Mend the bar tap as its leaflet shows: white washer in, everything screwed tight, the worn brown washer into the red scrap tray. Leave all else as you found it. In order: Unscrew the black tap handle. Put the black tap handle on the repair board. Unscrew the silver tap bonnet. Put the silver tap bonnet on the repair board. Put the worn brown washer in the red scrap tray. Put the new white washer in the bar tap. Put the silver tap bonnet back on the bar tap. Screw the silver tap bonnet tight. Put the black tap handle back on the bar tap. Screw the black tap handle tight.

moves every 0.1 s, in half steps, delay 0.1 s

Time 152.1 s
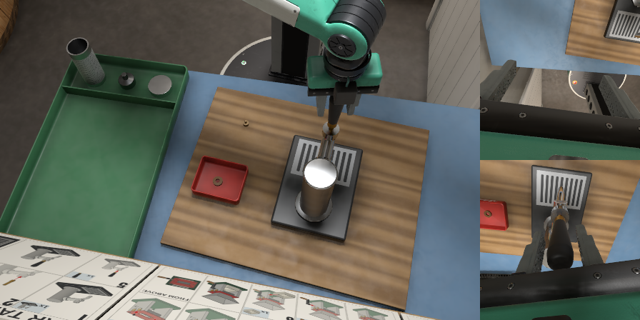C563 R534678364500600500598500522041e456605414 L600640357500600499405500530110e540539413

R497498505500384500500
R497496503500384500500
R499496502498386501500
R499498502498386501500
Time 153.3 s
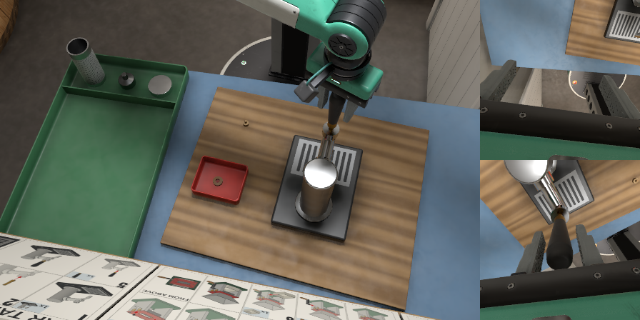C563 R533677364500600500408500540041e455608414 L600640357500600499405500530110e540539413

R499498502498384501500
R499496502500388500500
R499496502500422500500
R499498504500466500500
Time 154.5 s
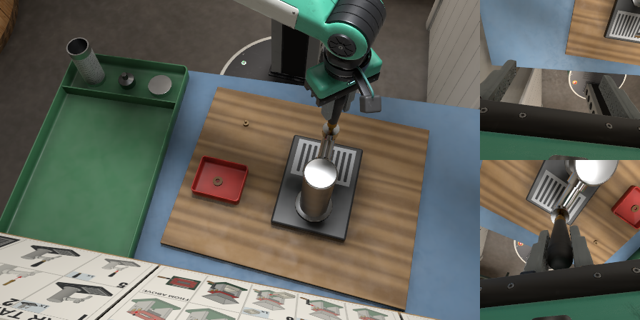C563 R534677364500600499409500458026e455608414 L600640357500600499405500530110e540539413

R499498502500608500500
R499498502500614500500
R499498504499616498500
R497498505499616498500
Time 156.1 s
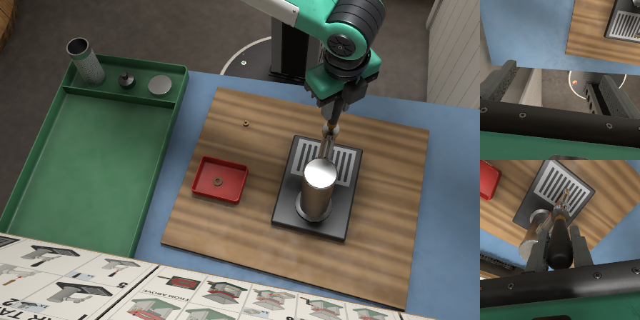C563 R534678364500600500596500529026e457605414 L600640357500600499405500530110e540539413

R499498502499616498500
R499498504499616498500
R499498504500616500500
R501498502500616500500
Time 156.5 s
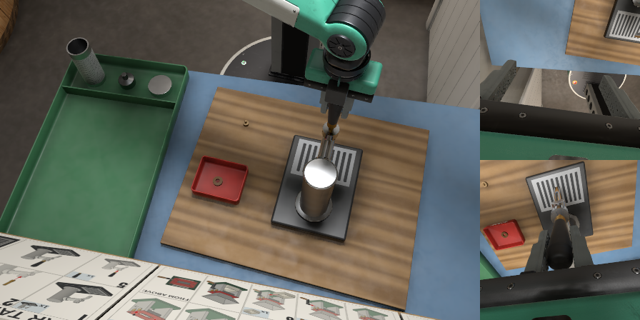C563 R533678364500600500585500448026e456603414 L600640357500600499405500530110e540539413

R501498502500614500500
R499498502499614498500
R499498502499616498500
R499498502499614498500
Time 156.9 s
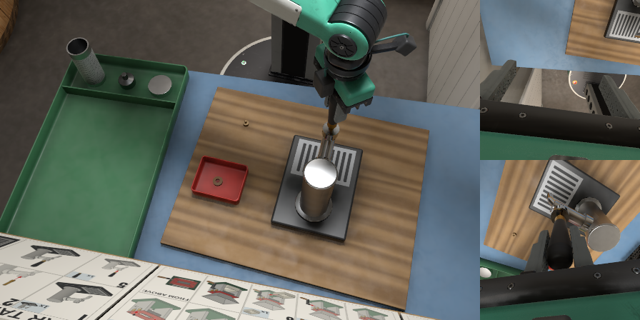C563 R533678364500600500519500402026e457602414 L600640357500600499405500530110e540539413

R499498502500578500500
R499498502500534500500
hold
hold
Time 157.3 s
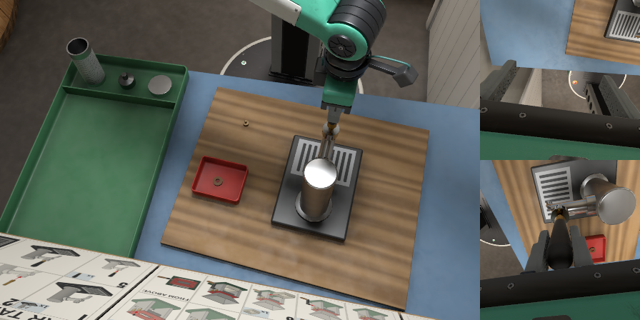C563 R534678364500600500473500404026e457601414 L600640357500600499405500530110e540539413

R499498504498498499515
hold
R499498502500500500500
hold
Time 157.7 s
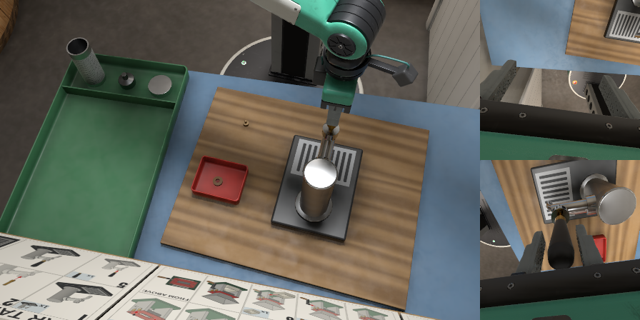C563 R534678364500600500474500403041e457601414 L600640357500600499405500530110e540539413

R499498502500498500500
R499498504498466501500
R499498504498424501500
R499498502500400500500
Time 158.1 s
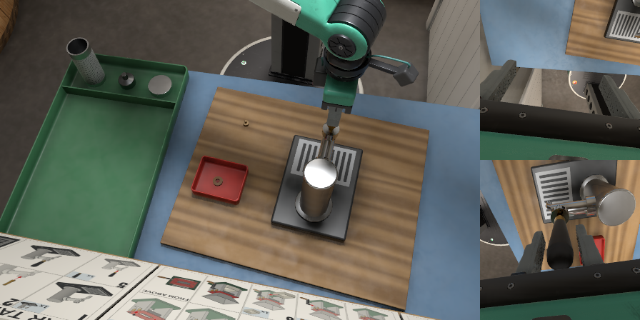C563 R534678364500600499490499401041e457602414 L600640357500600499405500530110e540539413

R497498503500394500500
R499496502500392500500
R499496502498392501500
R499498502498394501500
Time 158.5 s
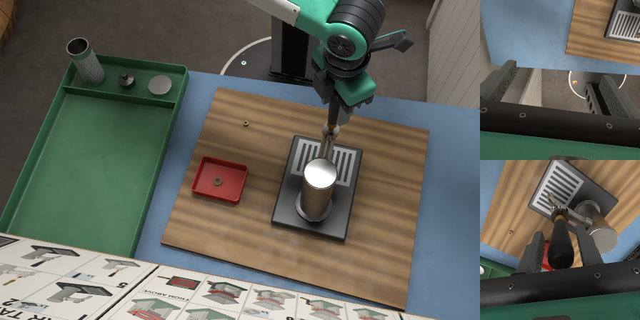C563 R534678364500600500562500422041e456603414 L600640357500600499405500530110e540539413

R499498504498394501500
R499498502500394500500
R499498502500392500500
R499498502498394501500
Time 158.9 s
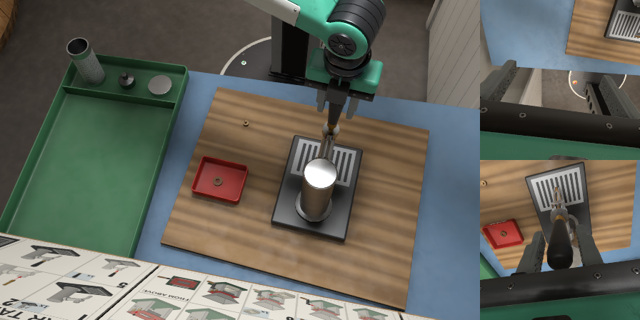C563 R534678364500600500599500487041e456605414 L600640357500600499405500530110e540539413

R497498503498394501500
R497498503498394501500
R499498502500392500500
R499498502500392500500
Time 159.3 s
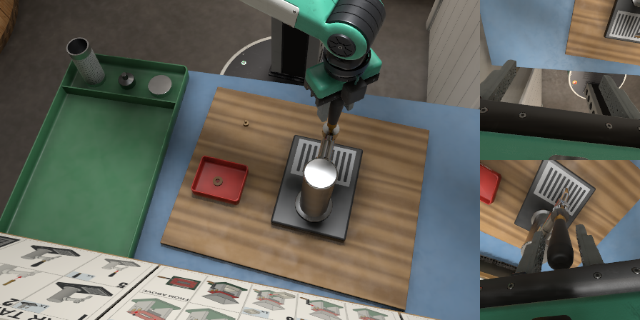C563 R534678364500600500580500560041e456606414 L600640357500600499405500530110e540539413

R499498502498394501500
R499498504498394501500
R499498504500394500500
R499498502501394502500
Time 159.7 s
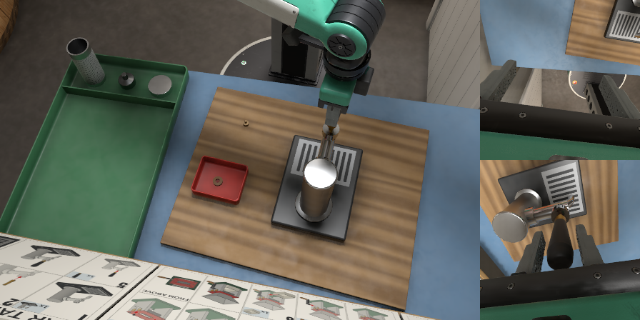C563 R534678364500600500516500599041e455607414 L600640357500600499405500530110e540539413

R499498502499394502500
R499498504498392501500
R497498505500392500500
R497498503500394500500
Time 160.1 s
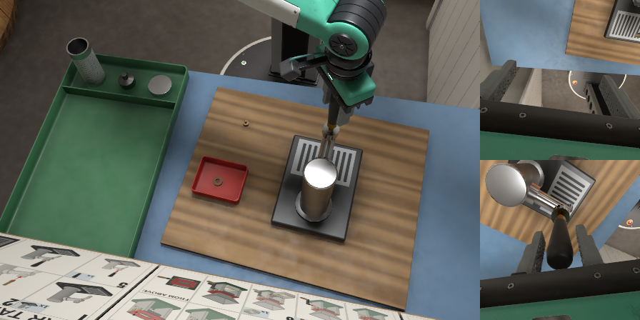C563 R534678364500600499442501581041e455608414 L600640357500600499405500530110e540539413

R499498502500394500500
R499498502500392500500
R499496502498396501500
R499496502498428501500
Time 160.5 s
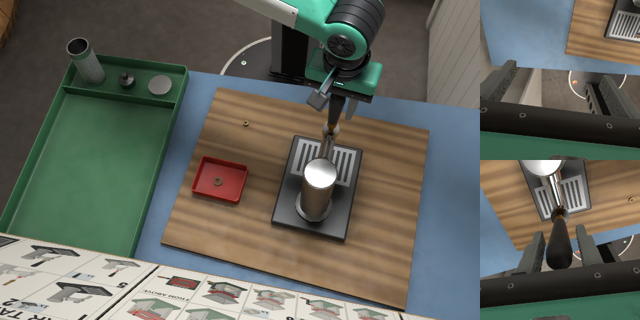C563 R534678364500600500402500518041e455609414 L600640357500600499405500530110e540539413

hold
R499498502500494500500
R499498502500500500460
hold
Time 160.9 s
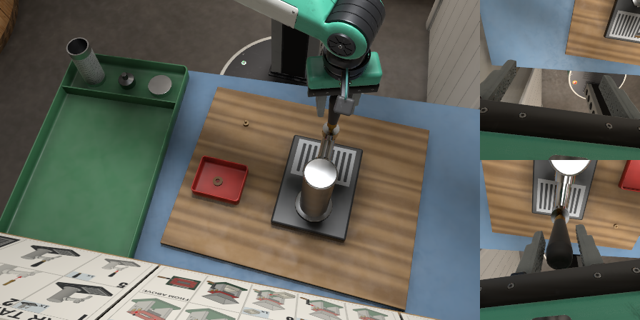C563 R534678364500600499400500495041e455609414 L600640357500600499405500530110e540539413

hold
hold
R499498502500504500500
R499498502500538500500
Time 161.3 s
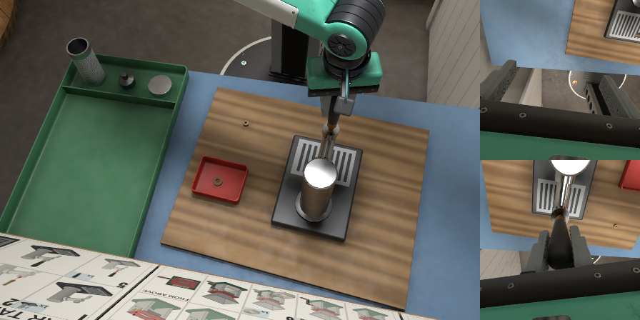C563 R534678364500600500400500496026e455608414 L600640357500600499405500530110e540539413

R499498504500582500500
R499498504500608500500
R499498504499614498500
R499498502499616498500
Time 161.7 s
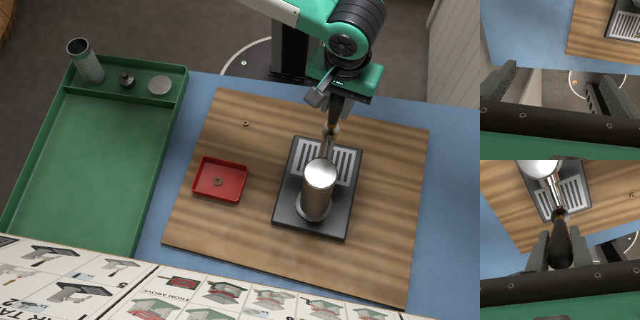C563 R534678364499600499420500560026e456608414 L600640357500600499405500530110e540539413

R499498502501616498500
R499498502501616498500
R499498504499616498500e502492499
R499498504499616498500
